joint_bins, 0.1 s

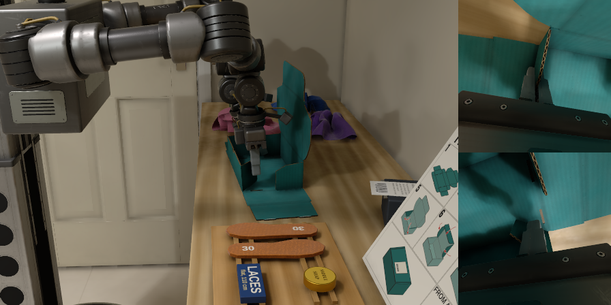R joints 98 8 -112 95 -68 2 -7, 525 -71 53, 8 0 -100, 6 -100 0, 0. L joints 99 17 -125 108 -57 -27 0, 565 159 23, 44 2 -90, 5 -100 0, 2. Torso joints 689. Base. Camera 423 -1281 538, 3 94 -34, 100 -3 -1

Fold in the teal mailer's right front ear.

128 126 129 130 127 127 132 1 128 128 128 128 128 128 128 0 128 128 128 128
